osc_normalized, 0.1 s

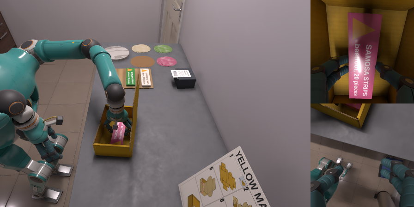R 412 -223 950, 14 12 -98, 51 -86 -3, 75, tips 0 -47 146, 12 46 147, -12 45 147. L 585 -34 830, -1 0 -100, -100 -9 1, 50, tips 0 34 146, 12 -33 147, -12 -33 147. Base. Camera 758 -554 1537, -2 72 -69, 99 11 8

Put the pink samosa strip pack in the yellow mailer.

[0.000, 0.000, 0.000, 0.000, 0.000, 0.000, -0.19, 0.000, 0.000, 0.000, 0.000, 0.000, 0.000, 0.000, 0.000, 0.000, -0.001, 0.001, -0.004, 0.000, 0.000, 0.000, 0.44, 0.000, 0.000, 0.000, 0.000, 0.000, 0.000, 0.000, 0.000, 0.000, 0.000, 0.000, 0.000]
